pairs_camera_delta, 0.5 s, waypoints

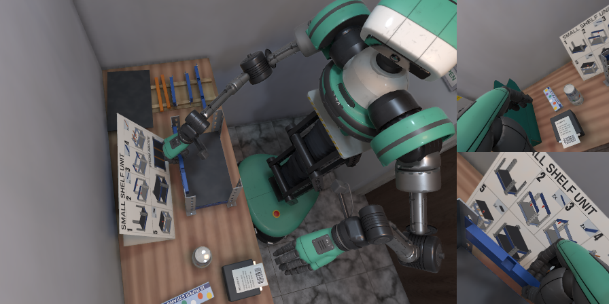R -181 29 1121, 4 38 93, -93 35 -11, 7, tips 14 30 125, 19 54 123, 4 52 122, -12 50 120, -28 55 109. L 178 245 783, -11 40 91, 93 -29 24, 96, tips 15 12 123, 21 -106 124, 4 -106 125, -13 -107 122, -28 -104 102. Base. Camera 1228, 10 -40 -91

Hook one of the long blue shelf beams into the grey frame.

R: position x=+1 y=-4 z=-7 grip=+4 thumb thumb_x=+0 thumb_y=-2 thumb_z=-1 index index_x=+0 index_y=+3 index_z=+0 middle middle_x=+0 middle_y=+2 middle_z=+0 ring ring_x=+0 ring_y=+2 ring_z=+0 little little_x=+0 little_y=+3 little_z=+0 | L: position x=-4 y=+2 z=+0 rotation rx=+0.1 ry=+0.2 rz=-0.1 | base forward=+0 left=+0 turn_left=+0.0
